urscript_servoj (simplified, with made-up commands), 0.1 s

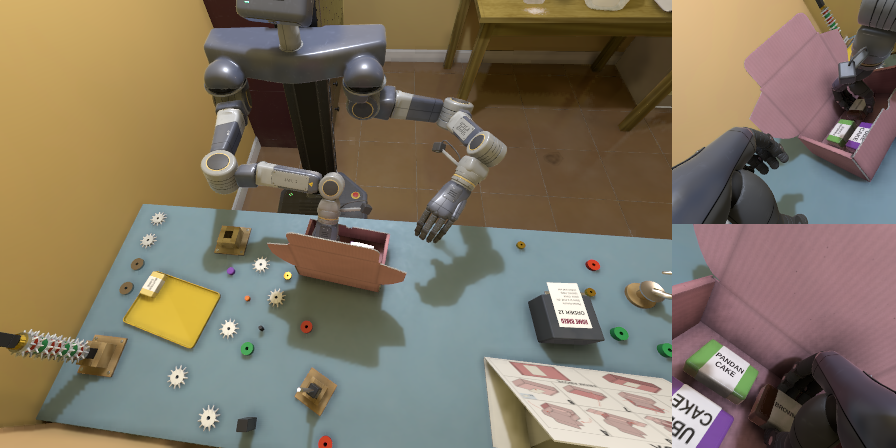R joints -12 90 -96 71 48 -88 96, 533 122 786, 10 -2 -99, 98 -18 11, 39, tips 15 18 124, 21 72 125, 4 73 125, -12 73 121, -27 70 109. L joints 87 79 -64 87 113 -72 -41, 478 390 912, 25 -20 -95, -75 59 -31, 62, tips 15 -8 124, 21 -85 126, 4 -85 125, -13 -85 122, -28 -88 109. Torso joints 389. Base. Camera 885 208 1641, -49 -8 -87, -6 100 -6
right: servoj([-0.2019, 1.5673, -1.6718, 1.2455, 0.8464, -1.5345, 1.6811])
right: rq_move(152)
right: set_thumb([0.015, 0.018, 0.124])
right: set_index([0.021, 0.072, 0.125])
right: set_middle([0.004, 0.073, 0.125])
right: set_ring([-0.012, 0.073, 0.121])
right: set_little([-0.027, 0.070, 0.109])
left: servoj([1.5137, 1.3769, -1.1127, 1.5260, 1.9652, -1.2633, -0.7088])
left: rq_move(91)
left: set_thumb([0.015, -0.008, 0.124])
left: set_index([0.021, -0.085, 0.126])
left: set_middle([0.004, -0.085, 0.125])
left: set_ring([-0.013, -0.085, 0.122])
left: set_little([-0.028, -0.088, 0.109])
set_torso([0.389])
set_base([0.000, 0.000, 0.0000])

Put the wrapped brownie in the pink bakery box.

right: servoj([-0.2030, 1.5659, -1.6718, 1.2440, 0.8459, -1.5344, 1.6812])
right: rq_move(157)
right: set_ring([-0.012, 0.072, 0.121])
left: set_little([-0.028, -0.087, 0.109])
